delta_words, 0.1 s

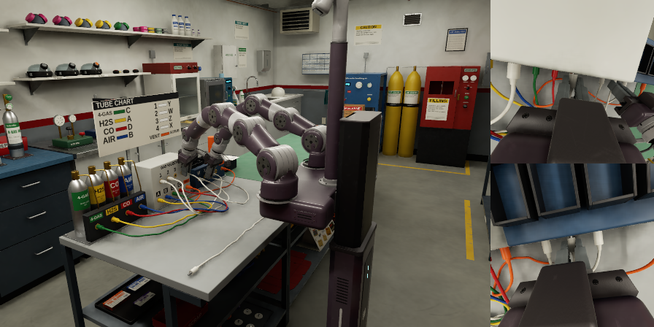R -200 559 1722, -35 91 20, 51 0 86, 14. L -288 490 1569, -23 89 40, 48 -25 84, 14. Base. Camera 623, -1 28 96, 100 2 0

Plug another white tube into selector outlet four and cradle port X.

R left 9 up 1 away 5 tipaway 1 tipleft 1 close 14 L left 9 up 1 away 6 tipleft 1 close 14 B500500500
